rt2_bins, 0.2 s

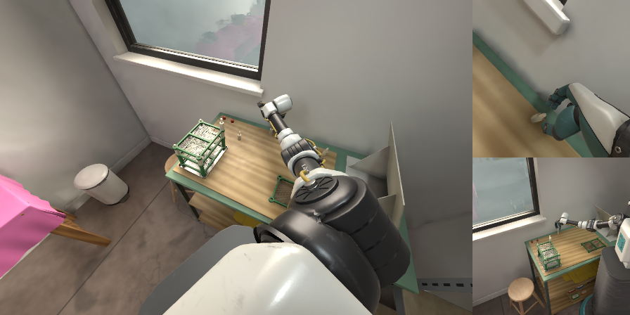R 469 -692 97, 0 0 -100, 59 -80 0, 33, tips 15 23 124, 24 70 126, 7 71 126, -10 41 66, -21 39 60. Base. Head -40 52. Camera 53 -55 705, 47 -40 -79, -64 -77 0

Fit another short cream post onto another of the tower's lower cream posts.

0 128 128 113 128 127 128 168 128 128 128 128 127 128 128 128 128 128 128 128 128 128 128 128 128 128 128 128
